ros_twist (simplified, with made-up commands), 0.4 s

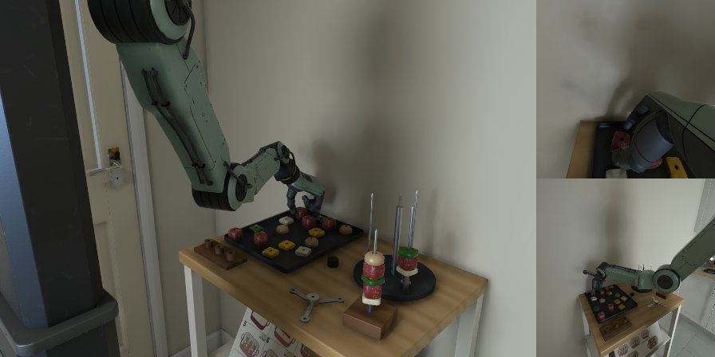R 730 275 43, 16 30 -94, 88 -48 0, 27, tips 19 24 149, 19 88 150, 8 52 89, -13 48 80. Base. Camera -253 -614 584, 65 69 -32, 73 -69 -1

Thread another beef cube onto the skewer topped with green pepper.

twist: {linear: {x: 0.001, y: 0.001, z: -0.029}, angular: {x: 0.00, y: 0.00, z: 0.00}}
gripper: {position: 0.027}
thumb: {thumb_x: 0.000, thumb_y: 0.000, thumb_z: 0.000}
index: {index_x: 0.000, index_y: 0.000, index_z: 0.000}
middle: {middle_x: 0.000, middle_y: 0.000, middle_z: 0.000}
ring: {ring_x: 0.000, ring_y: 0.000, ring_z: 0.000}
cmd_vel: {linear: {x: 0.000, y: 0.000}, angular: {z: 0.000}}
